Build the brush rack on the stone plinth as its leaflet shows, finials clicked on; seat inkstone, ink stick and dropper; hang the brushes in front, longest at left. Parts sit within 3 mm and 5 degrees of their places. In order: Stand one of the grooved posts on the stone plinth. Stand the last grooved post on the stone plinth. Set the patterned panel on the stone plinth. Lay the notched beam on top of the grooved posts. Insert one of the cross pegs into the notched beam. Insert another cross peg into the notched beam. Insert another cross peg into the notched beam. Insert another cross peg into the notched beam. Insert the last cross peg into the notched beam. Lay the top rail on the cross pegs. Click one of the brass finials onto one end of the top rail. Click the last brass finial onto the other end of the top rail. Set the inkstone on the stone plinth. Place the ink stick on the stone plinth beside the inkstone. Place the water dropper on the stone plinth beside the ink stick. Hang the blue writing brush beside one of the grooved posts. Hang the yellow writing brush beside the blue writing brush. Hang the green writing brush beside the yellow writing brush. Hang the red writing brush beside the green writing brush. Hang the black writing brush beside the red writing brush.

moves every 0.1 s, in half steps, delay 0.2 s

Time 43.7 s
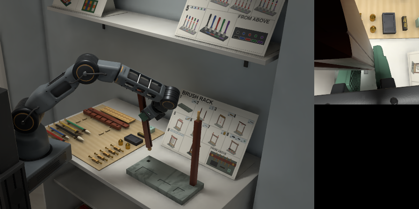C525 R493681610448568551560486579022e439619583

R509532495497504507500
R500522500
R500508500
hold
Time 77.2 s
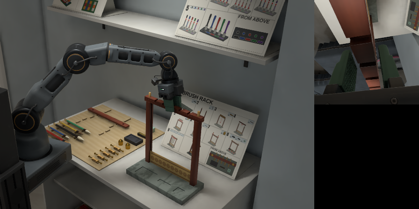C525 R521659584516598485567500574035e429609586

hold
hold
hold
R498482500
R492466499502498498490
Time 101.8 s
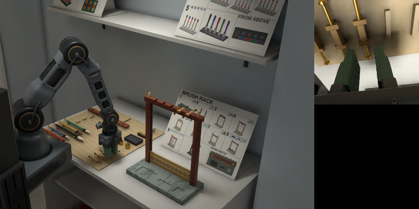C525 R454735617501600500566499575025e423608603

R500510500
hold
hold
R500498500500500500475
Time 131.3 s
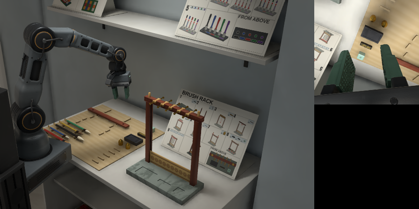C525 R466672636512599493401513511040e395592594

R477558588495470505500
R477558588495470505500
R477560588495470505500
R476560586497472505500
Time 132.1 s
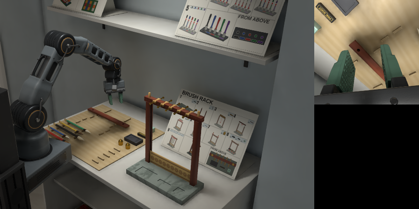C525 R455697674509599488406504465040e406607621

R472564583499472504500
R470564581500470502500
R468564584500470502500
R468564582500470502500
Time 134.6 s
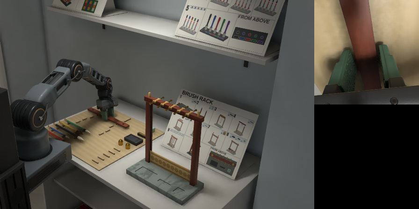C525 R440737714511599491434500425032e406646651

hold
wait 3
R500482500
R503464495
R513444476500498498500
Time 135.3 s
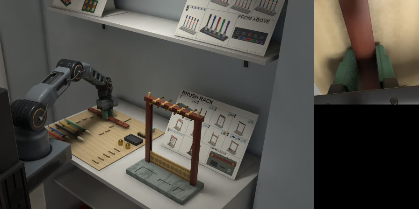C525 R440737714511599491434500425027e406646651

R525432454495496495500
R535424438495494493500
R536426432495494495500
R538426428493494495500
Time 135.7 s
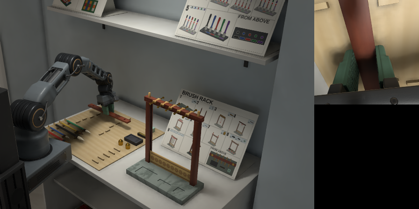C525 R444725707514599490435501424027e406631645

R539426425493494495500
R539426425495494495500
R539428425495494495500
R541428425495494495500
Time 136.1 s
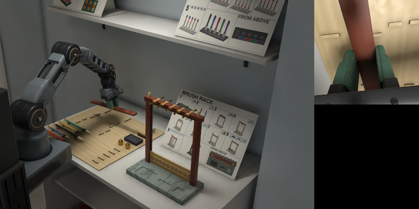C525 R451711694517598487438501421027e407620636

R541430425495496497500
R541430425495496497500
R543430425495496497500
R546430426497496496500
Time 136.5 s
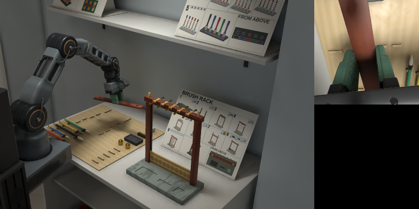C525 R459696677521597486442501419027e406608624

R548432428497498496500
R548434428497498496500
R550432428499498496500
R550434428499498496500
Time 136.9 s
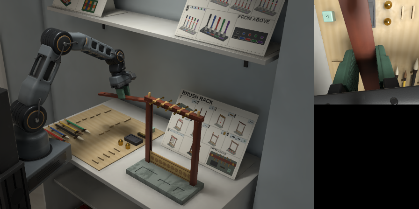C525 R469681662524596484444501417027e404601612

R552434430
R555436431500500498500
R556438429501500496500
R556438429
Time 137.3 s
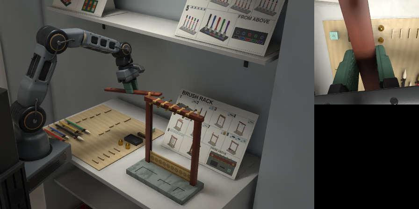C525 R481665644526595484445502416027e403596601

R556440429502500498500
R560444428502502498500
R560448426502504498500
R560454424
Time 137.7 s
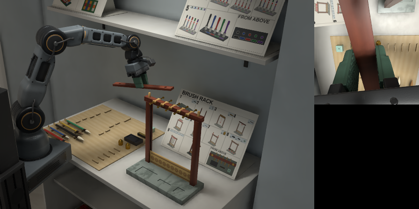C525 R492652629528595486445504416027e405596596

R561458420502504500500
R561466418502506502500
R562474414503508504500
R558488415503508508500
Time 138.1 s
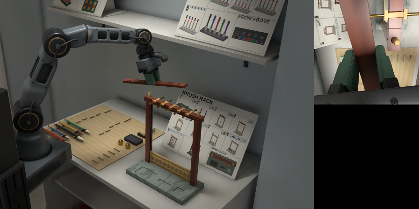C525 R505643612528595487443505418027e412598592

R554500413504510512500
R546516416507512517500
R538530426507510519500
R521536452504506514500
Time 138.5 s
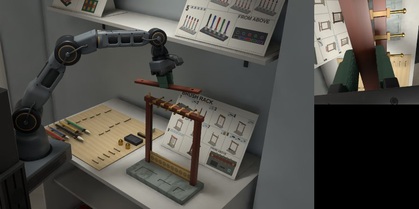C525 R517641593520597488437503422027e426607588

R507532479501504506500
R499518496
hold
hold
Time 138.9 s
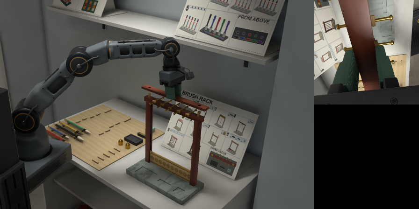C525 R521647585511599490434500425027e432612585

hold
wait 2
R500502500500500502500
R500506498
R500510498
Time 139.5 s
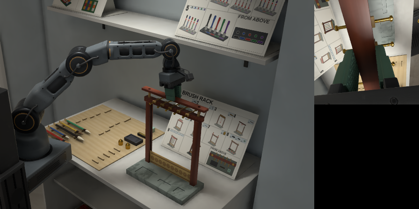C525 R521648585511599490433500425027e432612585

R500510500
R500510500
R500512500
R500512500
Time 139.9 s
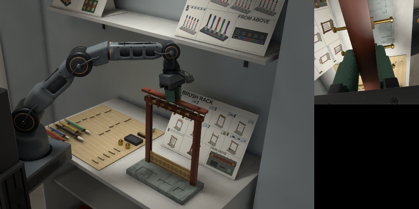C525 R521650584510599490433500425027e432612585

R498510500
R500510500
R500510500
R500512500
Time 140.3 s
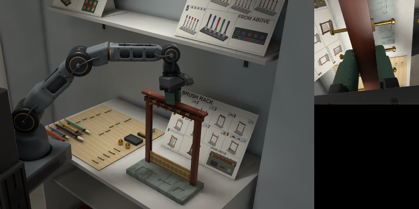C525 R521652584510599490433500425027e432611585

R500510500
hold
hold
hold
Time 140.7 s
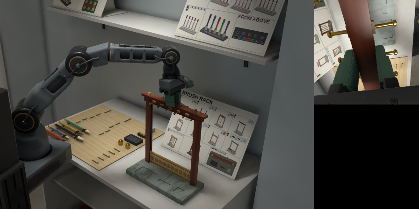C525 R521655584510599490433500425027e432611585

R500500500500500500513
hold
hold
hold
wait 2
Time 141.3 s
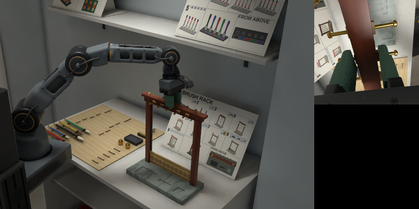C525 R521655584511599490433500425039e432611585

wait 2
R495486507500502500496
R484470516500504500500
R463464538498508500500
R444466557496512501500
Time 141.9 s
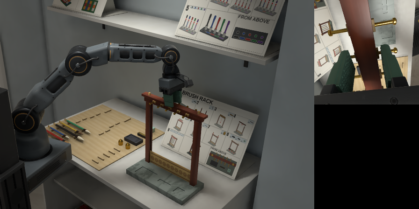C525 R520652586511599490432500426039e430610586

R431470569494512499500
R424476574492512499500
R422488574490512498500
R422500576489512496500
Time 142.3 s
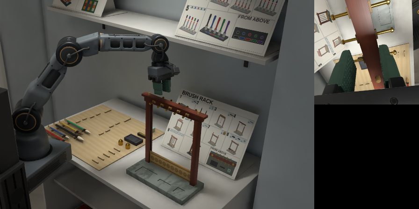C525 R508646598510598486427498432036e422604589

R424518572489510494500
R429534569489512492500
R437554564487516492500
R444570557486518490500
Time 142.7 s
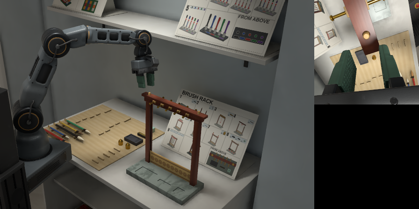C525 R492648613513596477421496438036e409597593

R451584550488520490500
R456590543489524492500
R465596536489526492500
R470600531489526492500
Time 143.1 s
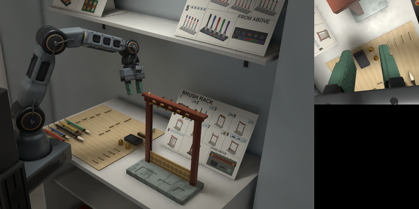C525 R480663625516592466413497451036e404596598

R474602526487526492500
R479604523487526494500
R485606518487526494500
R490606516485526494500
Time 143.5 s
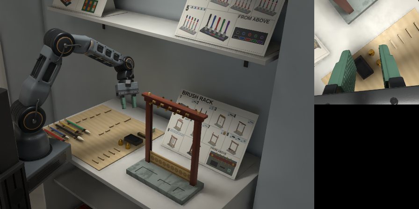C525 R474685632514588454405498468036e409600607

R494606513485522494500
R498608510483520494500
R499602506485516496500
R499594506490512498500
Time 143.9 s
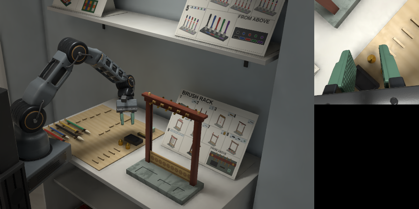C525 R473711635507580441401500488036e421617622

R499572504494508499500
R500546500
R500522500
hold
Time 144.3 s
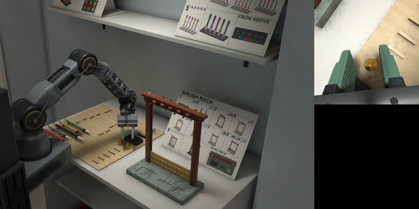C525 R472726636504576436400500495036e426627628

hold
hold
R502516500
R502532500
R500540500
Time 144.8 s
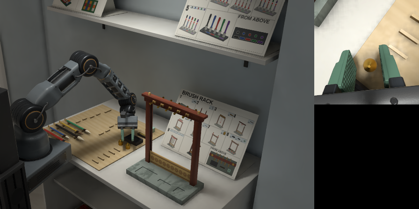C525 R472728636504577436400500494036e427629628

R500534500
R498520500
R500506500
hold
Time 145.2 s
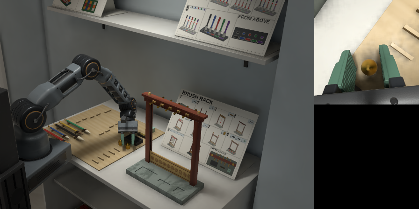C525 R473735636504577436400500494036e429635630

R500500500500500500464
hold
hold
hold
hold
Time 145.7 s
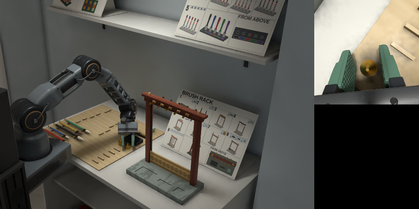C525 R473736636504577436400500494033e429635630

hold
hold
hold
R500484500
R500464498500498498500
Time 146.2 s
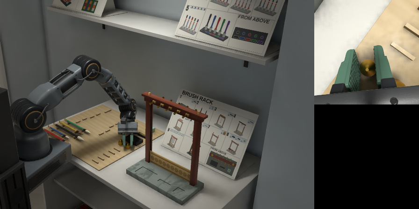C525 R473736636504577436400500494024e429635630

R502440490501494494500
R507422477502488488500
R513412462506480483500
R517412449505472481500
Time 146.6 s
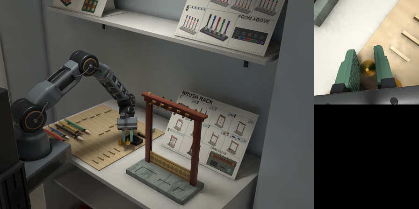C525 R473726635509577437400504491024e427629628

R519416440506470483500
R519420437506470487500
R520422430503468491500
R519426424501468496500
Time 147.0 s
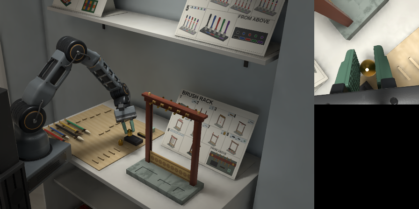C525 R477706622533577445407518469024e415606613

R519430420500468498500
R519434420496470499500
R521434420494470501500
R521436420492470503500
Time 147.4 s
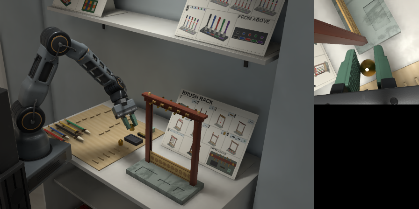C525 R481691605547576455417520448024e404596597

R524434418490472501500
R529432421488474502500
R536430426488474502500
R543430433488476502500
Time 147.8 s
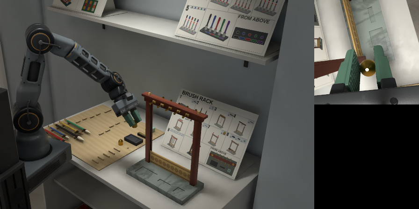C525 R485679589554574460428515432024e395592588

R552428440488480500500
R559428447488484498500
R568430456490488498500
R575432463492490499500
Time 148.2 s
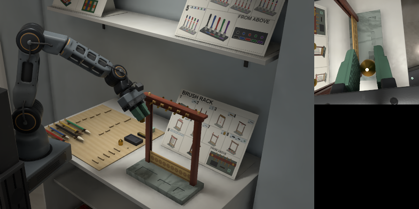C525 R494663575559572463440508421024e390590584

R582436470494492501500
R585440475496494501500
R592446480496496501500
R595454484498498502500
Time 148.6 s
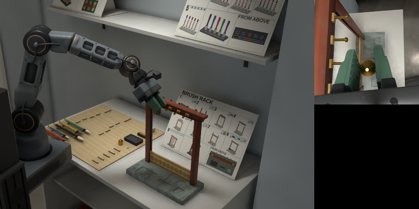C525 R511649567561570463445504416024e397592583

R599464487501498504500
R601476489501498506500
R598490490501498508500
R586506491501500510500
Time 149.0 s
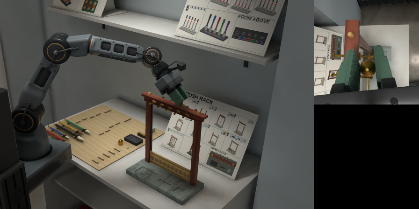C525 R533640564559572464447502415024e420602582

R556518496501500508500
R528524498
R508512499
R502504500
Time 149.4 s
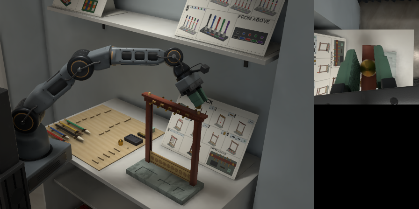C525 R546643562555576465447499415024e435615581

R500500502500500500500
hold
hold
R500502500
R500508500
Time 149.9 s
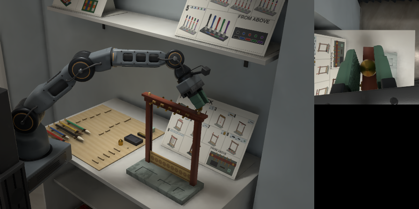C525 R547644562555576465447499415024e435615581

R498512500
R498510500
R500510500
R500512500
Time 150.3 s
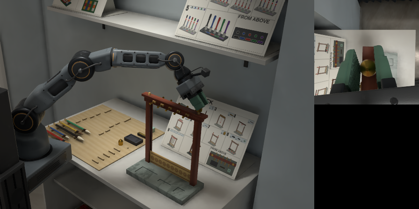C525 R546646562555576465447499415024e435615581

R500514500
R500512500
R500510502
hold
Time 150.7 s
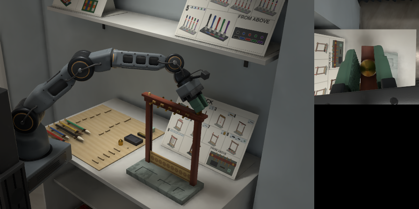C525 R547648562555576465447499415024e435614581

R500508500
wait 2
R502504500
R500500500
R500498500
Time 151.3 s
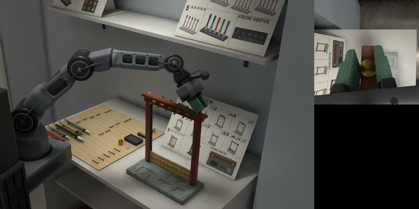C525 R546648562555576465447500415024e435614581

R500494500
hold
hold
hold
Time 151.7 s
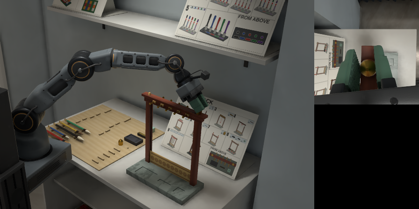C525 R547648562555576465447500415024e435615581

R498500500
R498502500498500500513
hold
R500500502500500500500
hold
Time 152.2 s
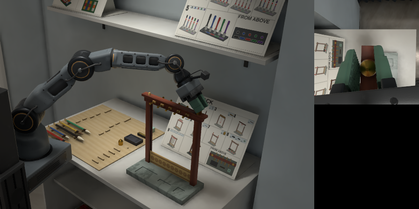C525 R546648562555576465447499415024e435614581

R500502500
hold
hold
hold
R498482500
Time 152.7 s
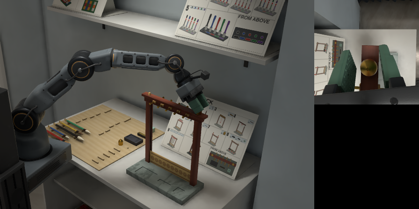C525 R546648562555576465447499415037e435614581

R492466503
R466460517503502506500
R436468532508506511500
R411480540510508511500
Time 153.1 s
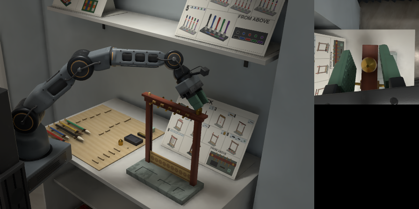C525 R545644563555576465447499415037e434614581

R399494543510508511500
R393504544512508512500
R393510544512508512500
R393516544512508510500
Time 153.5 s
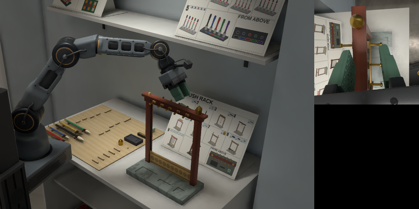C525 R526640572547582468443501418037e421603584

R395520544511506508500
R400528545511504506500
R402536547509502507500
R408548550509502509500
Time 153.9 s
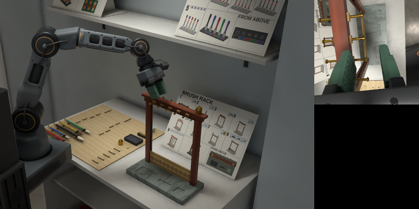C525 R504644581540587473439504421037e403594585

R415556553511500508500
R424564558512498510500
R432570561510496511500
R445576567510496511500
